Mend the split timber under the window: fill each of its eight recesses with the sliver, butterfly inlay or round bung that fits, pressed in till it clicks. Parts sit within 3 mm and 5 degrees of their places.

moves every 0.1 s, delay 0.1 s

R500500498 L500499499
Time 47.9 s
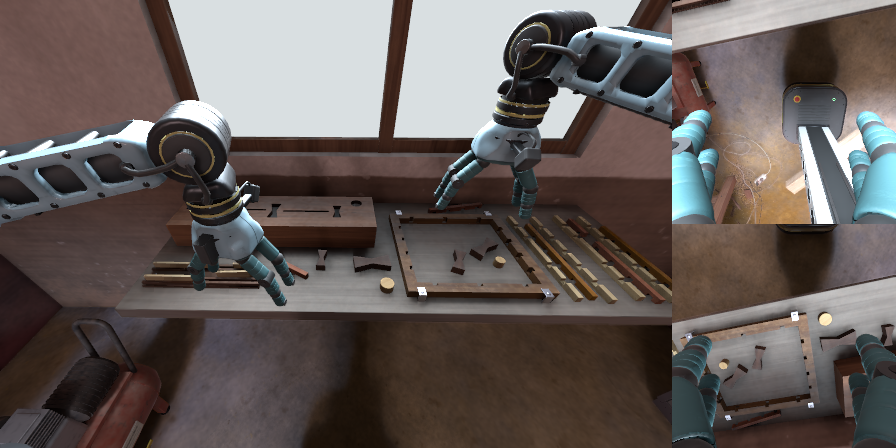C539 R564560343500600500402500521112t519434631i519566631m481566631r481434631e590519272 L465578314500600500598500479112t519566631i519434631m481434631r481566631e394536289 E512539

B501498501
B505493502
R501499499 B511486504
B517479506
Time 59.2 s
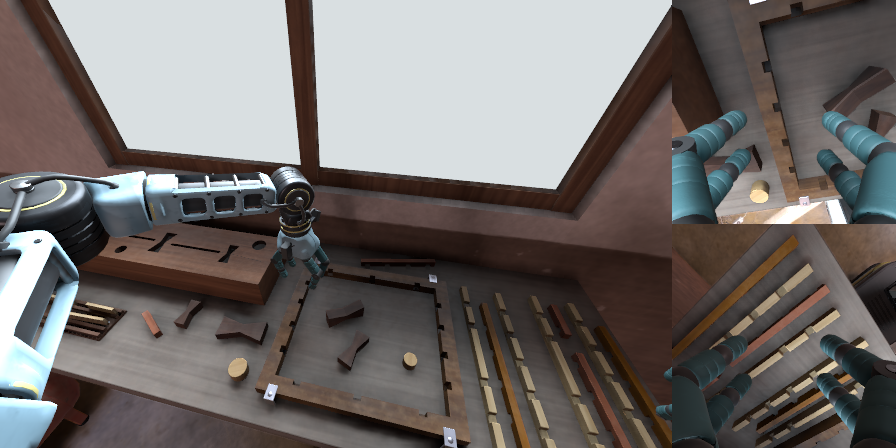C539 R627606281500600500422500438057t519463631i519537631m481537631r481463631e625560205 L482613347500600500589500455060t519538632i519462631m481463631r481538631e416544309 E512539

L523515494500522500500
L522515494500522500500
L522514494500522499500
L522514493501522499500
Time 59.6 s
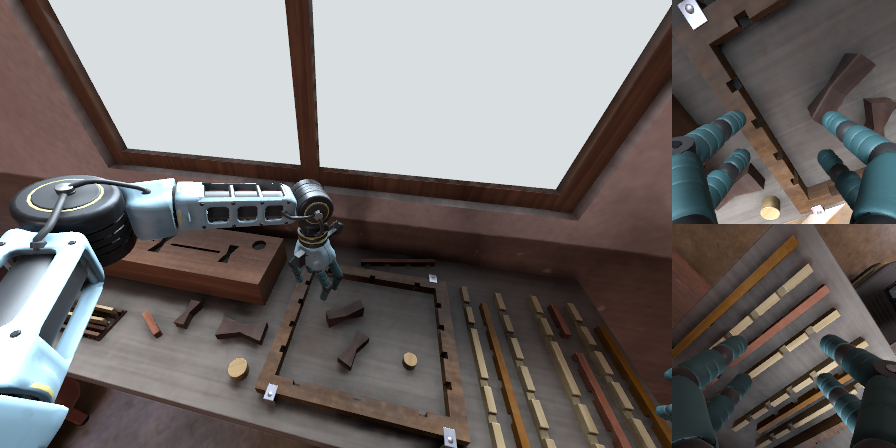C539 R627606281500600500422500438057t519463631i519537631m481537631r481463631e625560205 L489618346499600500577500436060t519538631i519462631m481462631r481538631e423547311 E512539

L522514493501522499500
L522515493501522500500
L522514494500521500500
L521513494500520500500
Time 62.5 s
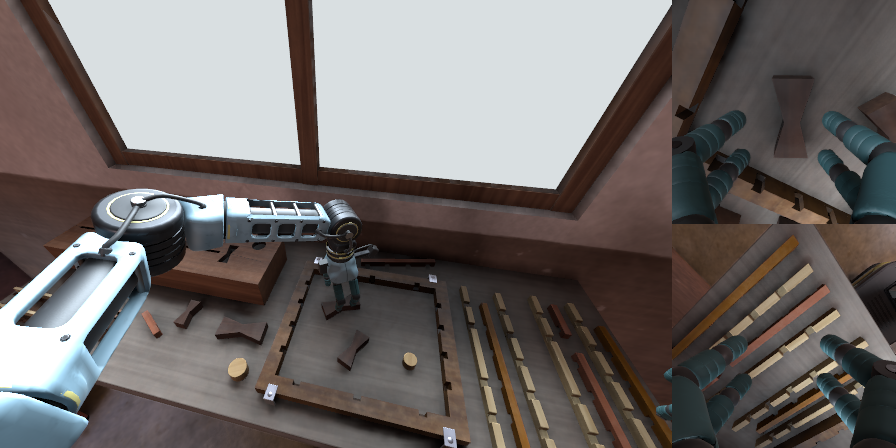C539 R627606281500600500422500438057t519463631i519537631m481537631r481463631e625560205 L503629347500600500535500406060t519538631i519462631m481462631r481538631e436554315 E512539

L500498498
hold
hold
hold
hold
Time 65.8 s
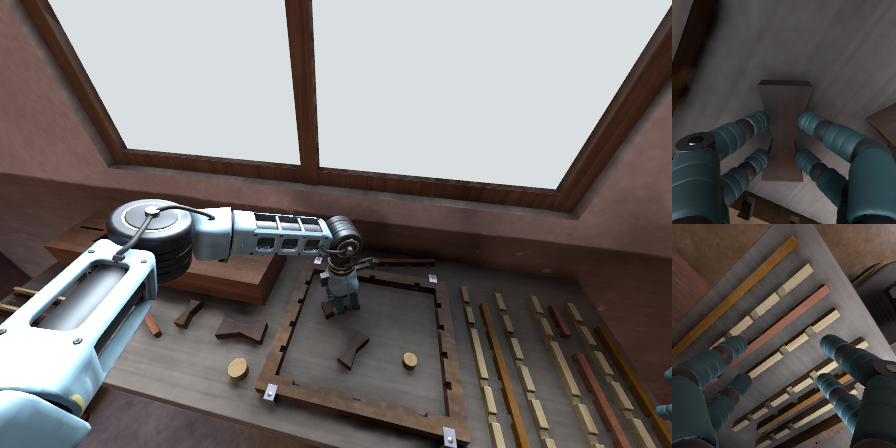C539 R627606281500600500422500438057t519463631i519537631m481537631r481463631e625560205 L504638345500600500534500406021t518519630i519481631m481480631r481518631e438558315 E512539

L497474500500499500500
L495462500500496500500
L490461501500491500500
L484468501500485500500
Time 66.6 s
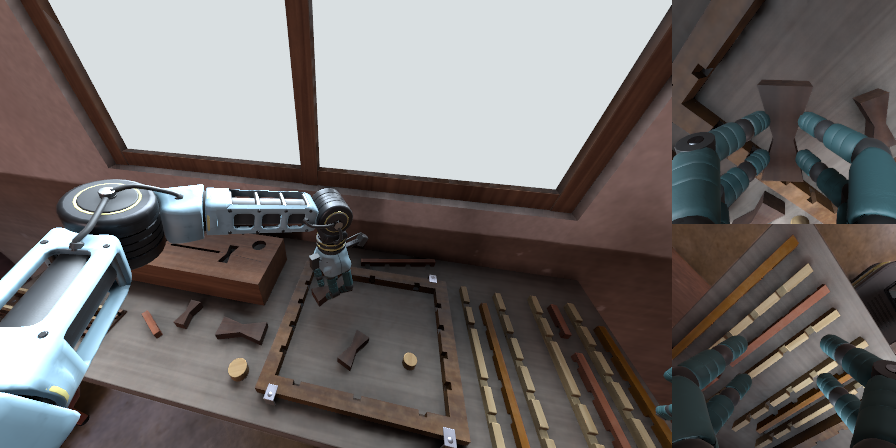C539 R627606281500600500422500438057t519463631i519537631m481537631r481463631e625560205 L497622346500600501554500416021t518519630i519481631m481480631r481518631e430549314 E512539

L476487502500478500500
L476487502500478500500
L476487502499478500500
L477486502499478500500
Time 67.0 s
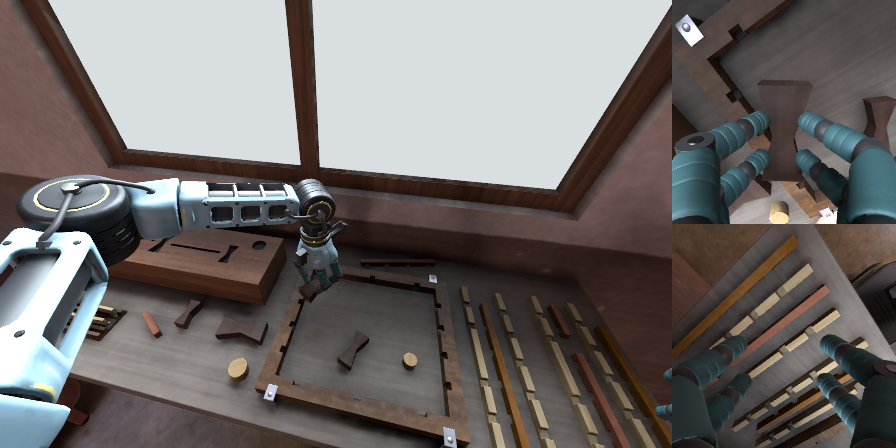C539 R627606281500600500422500438057t519463631i519537631m481537631r481463631e625560205 L490618347500600501574500433021t518519630i519481631m481480631r481518631e423547312 E512539

L477486503500478500500
L477486503500478500500
L477487502500479500500
L478488502500480500500
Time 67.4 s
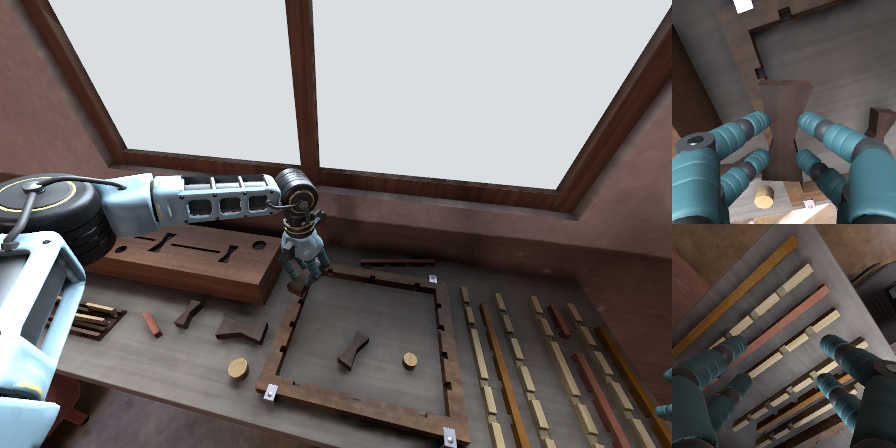C539 R627606281500600500422500438057t519463631i519537631m481537631r481463631e625560205 L482613348500600500589500454021t518519630i519481631m481480631r481518631e417545309 E512539

L481489502500482500500
L485491501500486500500
L490494500500491500500
hold
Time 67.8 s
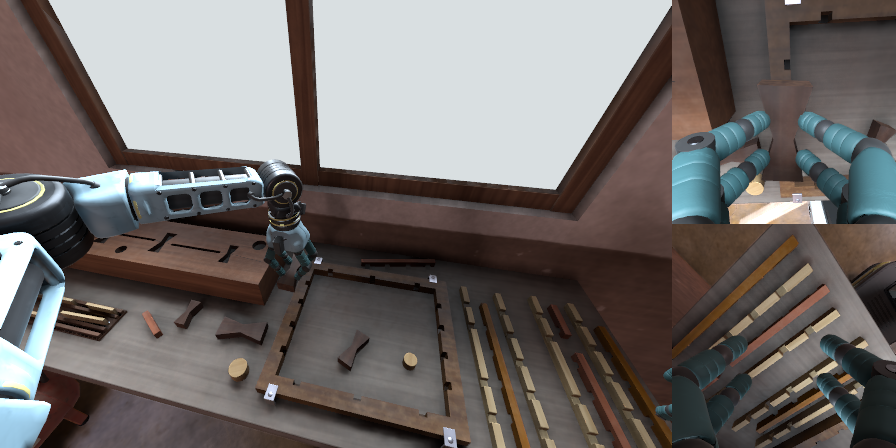C539 R627606281500600500422500438057t519463631i519537631m481537631r481463631e625560205 L475610349500600500597500475021t518519630i519481631m481480631r481518631e412544307 E512539

L497499499500498501500
hold
hold
hold
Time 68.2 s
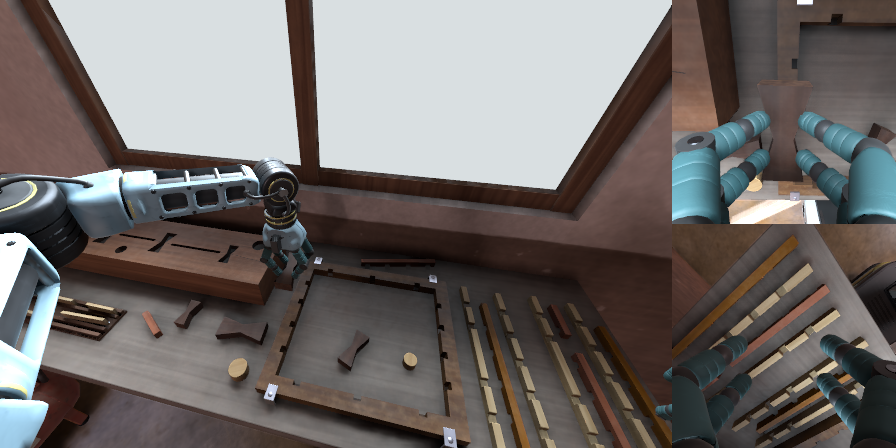C539 R627606281500600500422500438057t519463631i519537631m481537631r481463631e625560205 L474609349500600500598500479021t518519630i519481631m481480631r481518631e411544306 E512539

B500502500
B501506500
B501514500
L498500500 B502522500
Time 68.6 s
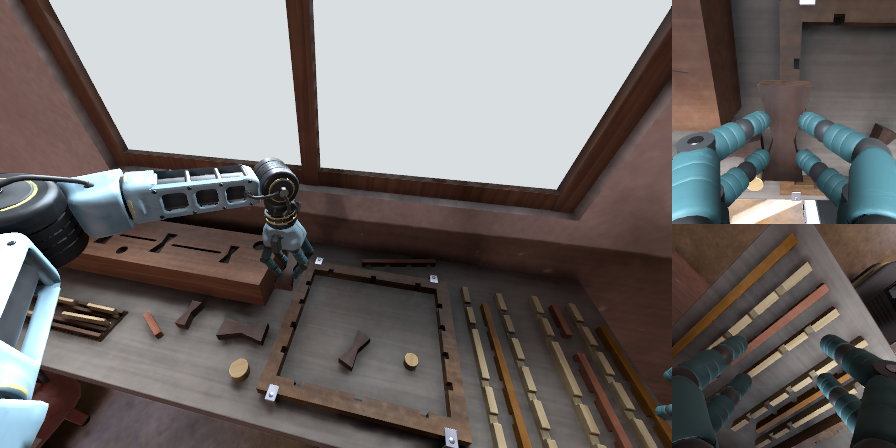C539 R627606281500600500422500438057t519463631i519537631m481537631r481463631e625560205 L474609349499600500598501479021t518519630i519481631m481480631r481518631e411544306 E512539

B503530500
B504536500
B504543500
B505549500
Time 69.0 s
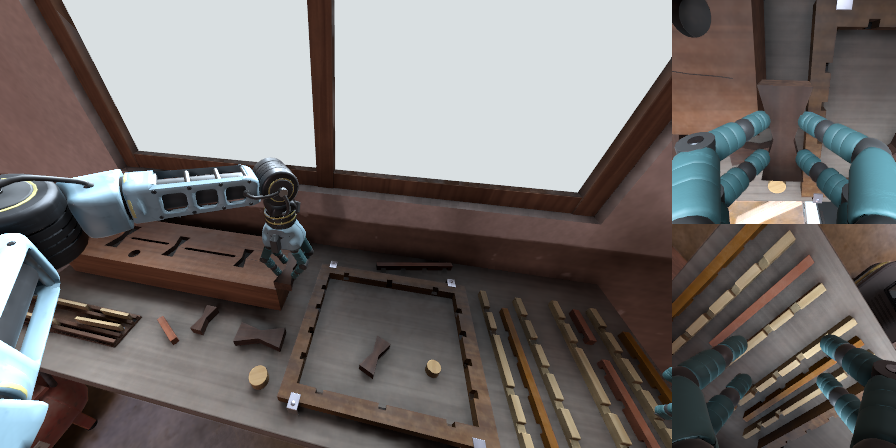C539 R627606281500600500422500438057t519463631i519537631m481537631r481463631e627560204 L474609350499600500598501479021t518519630i519481631m481480631r481518631e413544306 E512539

B505555500
B506560500
B506564500
B507568500
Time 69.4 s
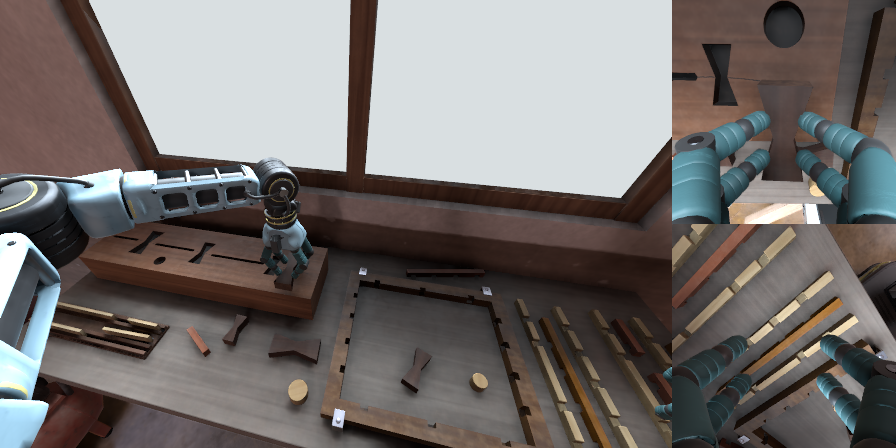C539 R627606281500600500422500438057t519463631i519537631m481537631r481463631e628560204 L474609349499600500598501479021t518519630i519481631m481480631r481518631e414544305 E512539

B507571501
B507573501
B507574500
B508575500
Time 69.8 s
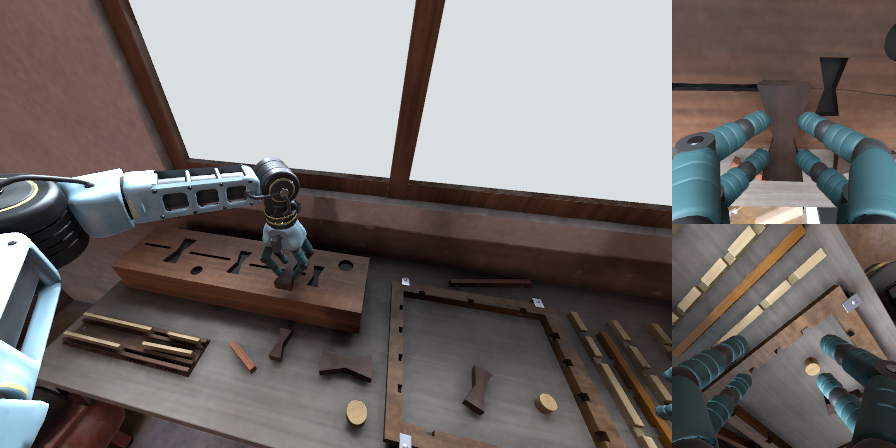C539 R627606281500600500422500438057t519463631i519537631m481537631r481463631e629560204 L474609349499600500598501479021t518519630i519481631m481480631r481518631e415544305 E512539

L499499499 B508575500
B507574500
B507572500
B507569500
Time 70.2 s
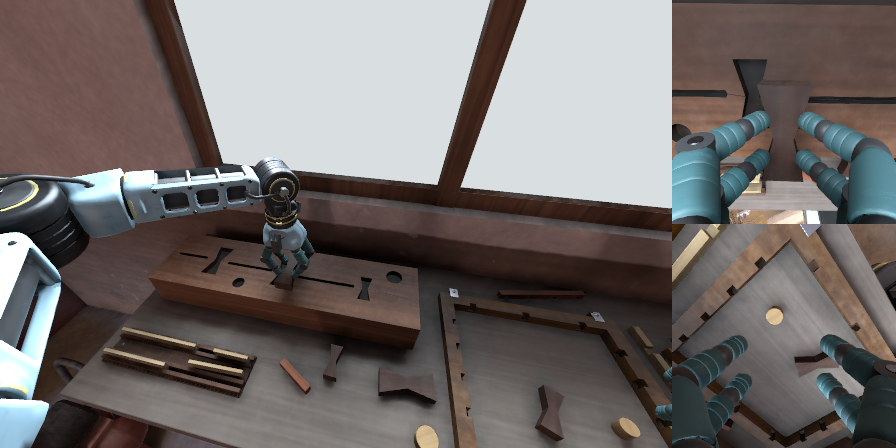C539 R627606281500600500422500438057t519463631i519537631m481537631r481463631e629560203 L474609349500600500598500479021t518519630i519481631m481480631r481518631e415544305 E512539

B507566500
B506563500
B505558500
B505552500
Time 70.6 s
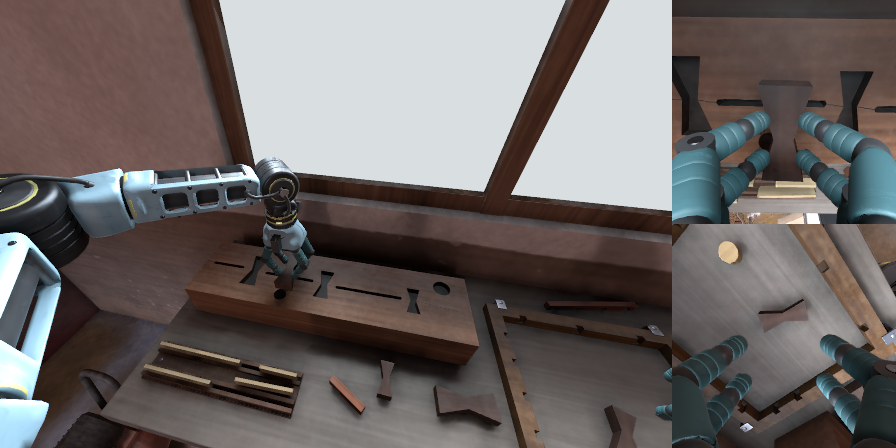C539 R627606281500600500422500438057t519463631i519537631m481537631r481463631e629560204 L474609349500600500598500479021t518519630i519481631m481480631r481518631e415544305 E512539

B505546500
B504540501
Lt500492498m500517493r500485495 B503534500
B503527500
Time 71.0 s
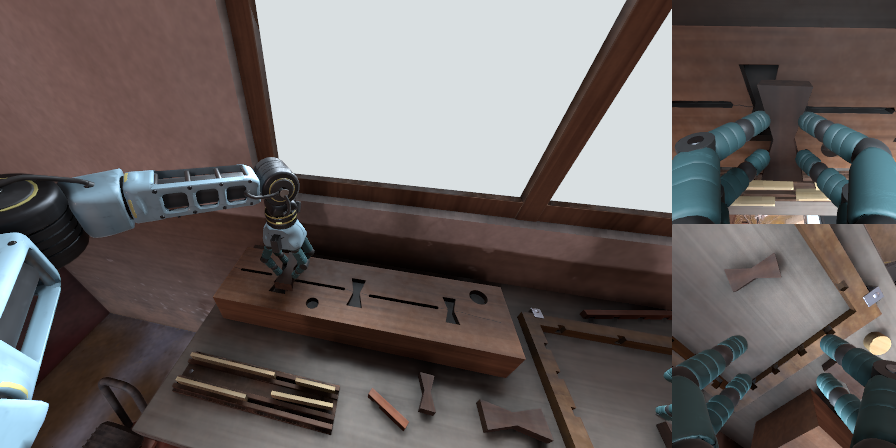C539 R627606281500600500422500438057t519463631i519537631m481537631r481463631e628560204 L474609349500600500598500479021t518519630i519481631m481480631r481518631e414544305 E512539

B502519500
B501511500
Lt500491497i500515495m500515494
hold
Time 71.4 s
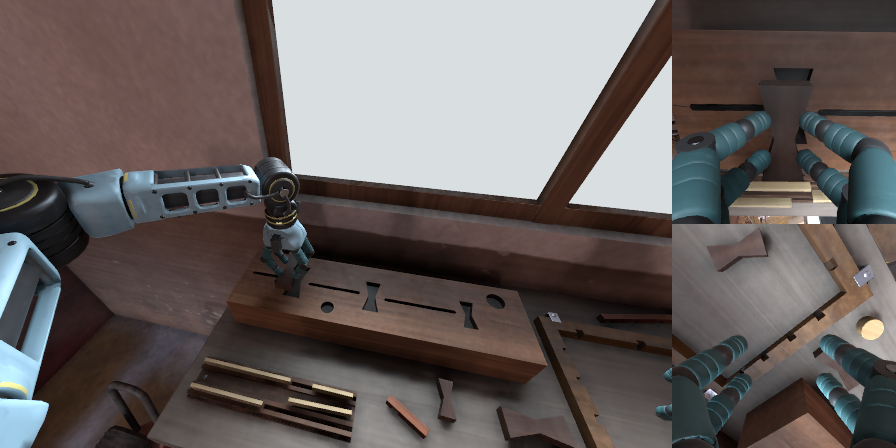C539 R627606281500600500422500438057t519463631i519537631m481537631r481463631e626560204 L474609349500600500598500479021t518519631i519482630m481481630r481519631e413544306 E512539

hold
hold
hold
L500508502
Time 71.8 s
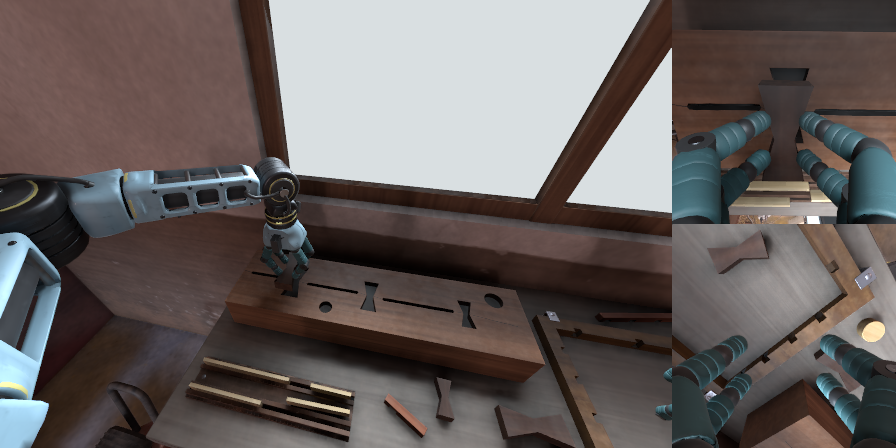C539 R627606281500600500422500438057t519463631i519537631m481537631r481463631e625560205 L474609349499600500598501479021t518519631i519482631m481481630r481519631e411544306 E512539

L503515503500499499500
L504520503
L503519502
L500516501
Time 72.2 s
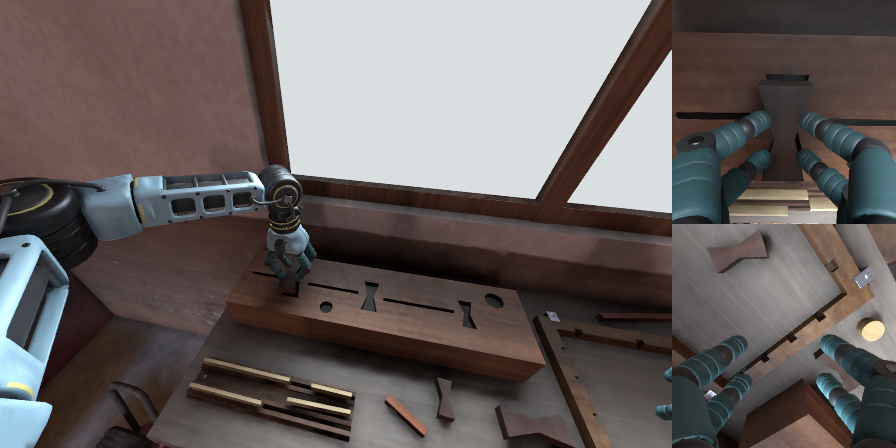C539 R627606281500600500422500438057t519463631i519537631m481537631r481463631e625560205 L475614351500600500598500480021t518519631i519482631m481481630r481519631e413545307 E512539

L499513499
L499508499
L499504499500500500500
hold
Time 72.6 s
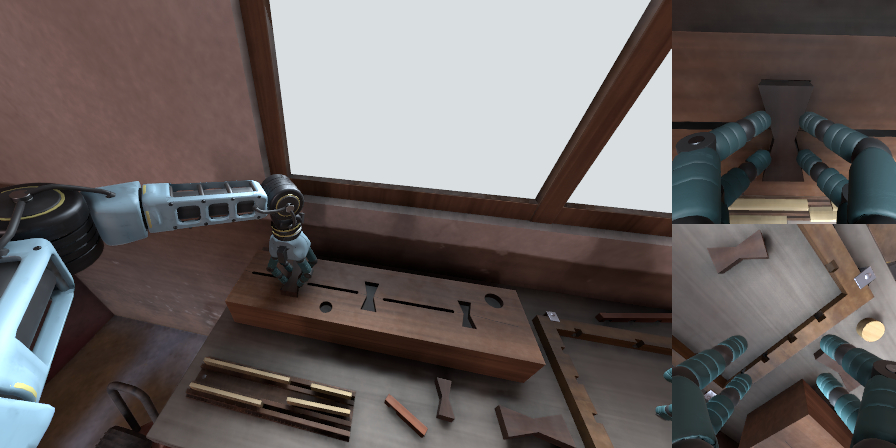C539 R627606281500600500422500438057t519463631i519537631m481537631r481463631e625560205 L476618351500600500598500480021t518519631i519482631m481481630r481519631e414547308 E512539

hold
L498502499t501488495i499519492m499519492r499479491
L498504499t501479490i500531483m500531483r500467482
L498506499t500473487i500539476m500538476r500460475
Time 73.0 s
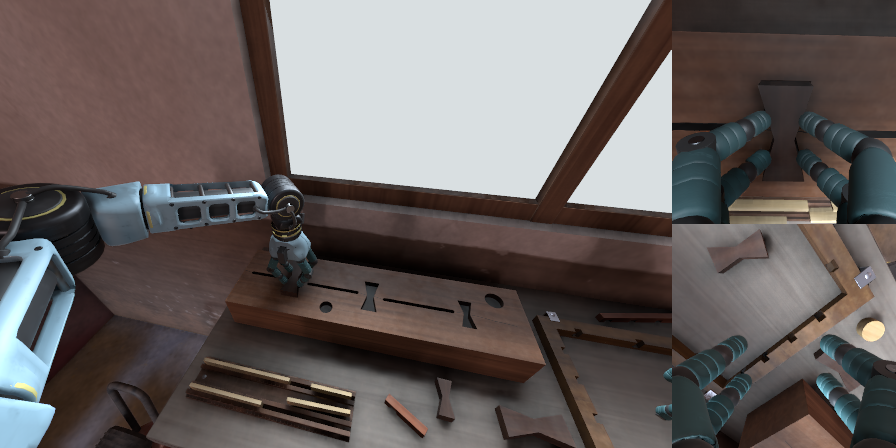C539 R627606281500600500422500438057t519463631i519537631m481537631r481463631e625560205 L476618351500600500598500480021t519519630i519482631m481481630r481518631e414548308 E512539

L499506499i500539475m500539475r500460474
L499508499
L499509499
L498512499
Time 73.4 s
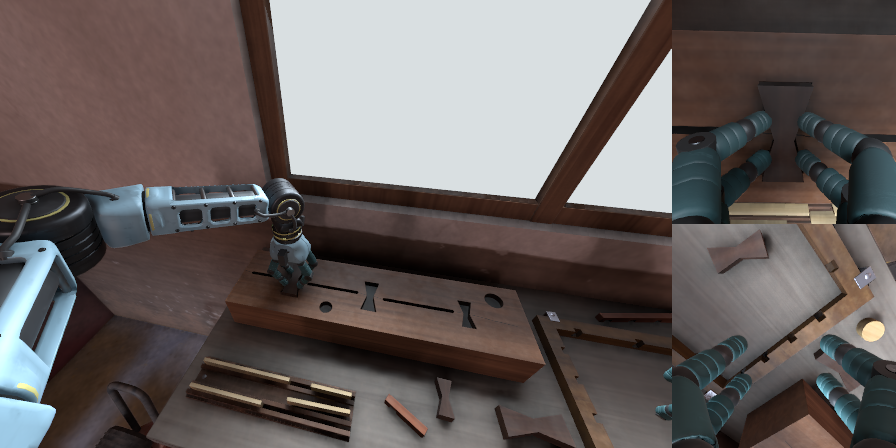C539 R627606281500600500422500438057t519463631i519537631m481537631r481463631e625560205 L476620351500600500598500480019t518518630i519483630m481482630r481518630e414548308 E512539

L498514500
L498514500t500474487m500538477r500461475
hold
L498510500
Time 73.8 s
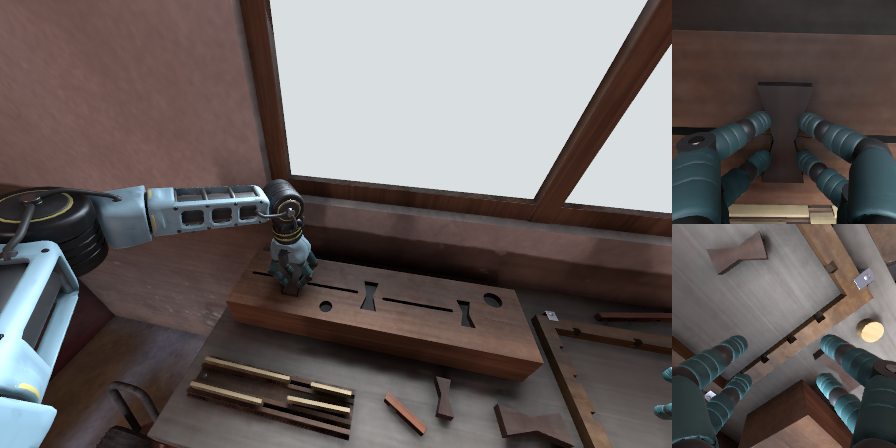C538 R627606282500600500422500438057t519463631i519537631m481537631r481463631e625560206 L476621352500600500598500480019t518518630i519483630m481482630r481517630e414549310 E512539

L498506499
L498501499
L498497499
L498497499
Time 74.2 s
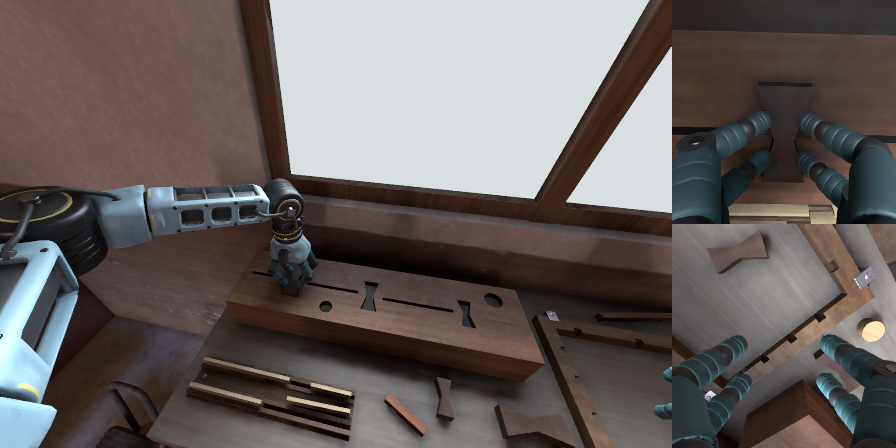C539 R627606281500600500422500438057t519463631i519537631m481537631r481463631e625560205 L476620351500600500598500480019t518518630i519483630m481482630r481517630e414549309 E512539

L498497499
hold
hold
R501501498500496500500 L498498499t501480491i500531483m500530484r500469483
R503503497500492500500 L498499499t500493498i500511496m500511496r500488496
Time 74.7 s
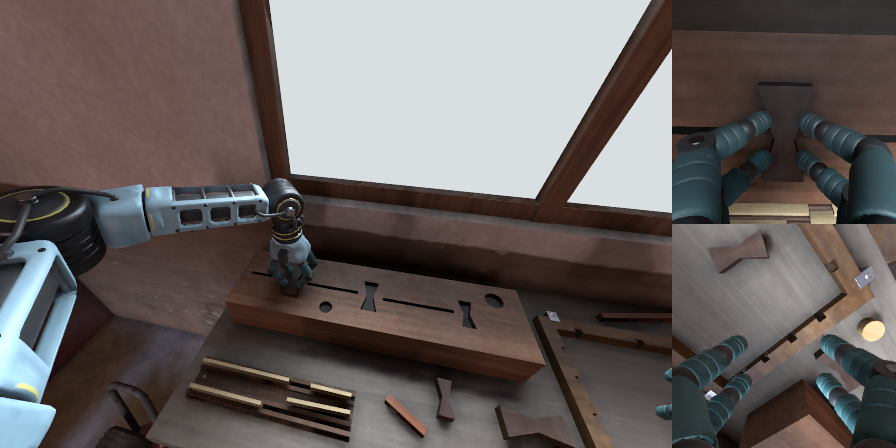C539 R627606281500600500422500438057t519463631i519537631m481537631r481463631e625560205 L476620351500600500598500480019t518518630i519483630m481482630r481518630e414548308 E512539

R506505496500486500500 Lt500501500i500499500m500499500r500501500
R508507495500482500500 L498498499t500503500i500497500m500497500r500503500
R510508495500478500500 L497490498500501500500t500504500i500495500m500495500r500504500
R511509495500477499500 L495482496500503500500t500507500i500491500m500492500r500507499
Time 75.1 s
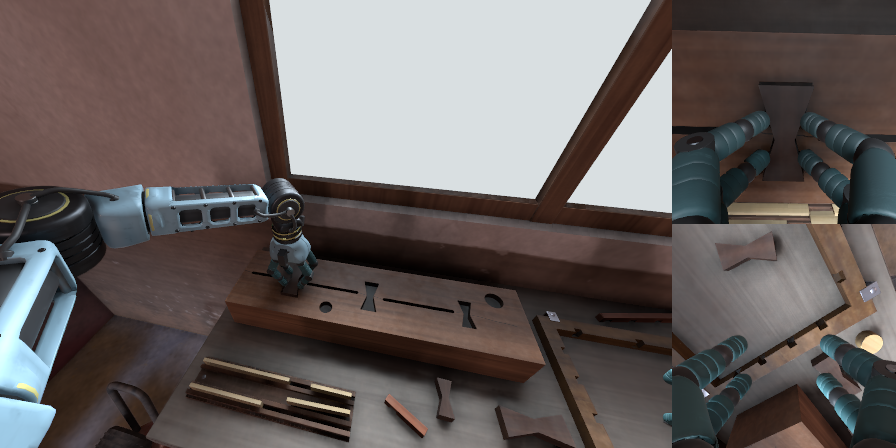C539 R629607280500600500429500430057t519463631i519537631m481537631r481463631e625561204 L476620351500600500598500480023t518520630i519481631m481480630r481520631e414549308 E512539

R511509495500476499500 L487479491500509500500i500493501m500494501r500507500
R512509495500476500500 L480482485500515500500t500503501r500505500
R512509494500476500500 L473487480500520500500
R512510494501476500500 L470491477500522500500i500499500
